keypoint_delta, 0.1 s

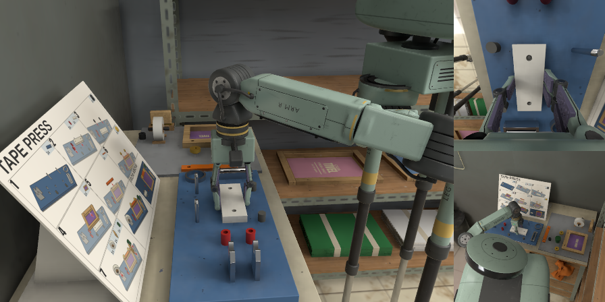R 10 416 669, 0 100 0, -100 0 -7, 49. Base. Camera 1311, 0 42 91, 100 0 0

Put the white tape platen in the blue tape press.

R501500499508500503488500501 B500500500
